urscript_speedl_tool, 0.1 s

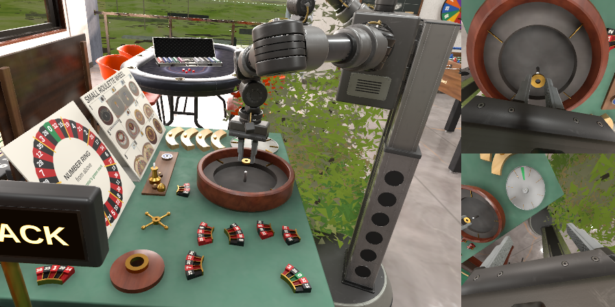R 235 235 1195, 0 100 0, 37 0 93, 110. L 78 456 887, 0 100 0, -95 0 30, 27. Base. Camera 557, 3 45 89, 100 -6 0

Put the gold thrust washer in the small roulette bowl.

speedl(in_tool([0.000, 0.000, 0.000, 0.00, 0.00, 0.00]), a=5) # right
rq_move(0) # right
speedl(in_tool([0.003, -0.001, 0.074, 0.00, 0.00, 0.00]), a=5) # left
rq_move(255) # left
set_base([0.000, 0.000, 0.00])
